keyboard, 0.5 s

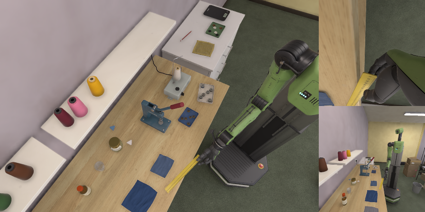R 215 1241 316, -84 9 -54, 18 98 -13, 29, tips 15 25 124, 24 69 125, 6 69 126, -10 40 67. Camera 2124, -2 87 49, 100 2 0

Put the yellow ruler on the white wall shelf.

> a5 w10 j2
